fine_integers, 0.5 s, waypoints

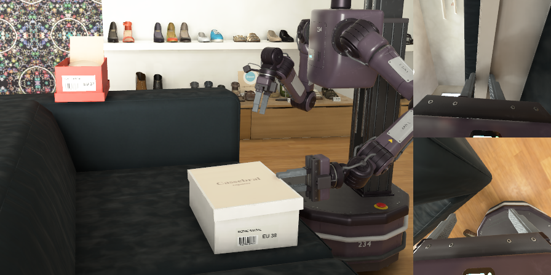R 323 -57 146, 25 16 -96, -44 -86 -26, 110. L 429 623 102, 99 9 -5, -6 1 -100, 27. Camera 789 1798 537, -14 -96 -25, -99 14 1
32289,-5657,14598,-28177,7153,-2993,11000,42891,62262,10204,-12773,11908,-11040,2670

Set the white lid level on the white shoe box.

32303,-5649,14593,-28172,7156,-2985,11000,42801,62290,8526,-12492,11343,-11468,1624
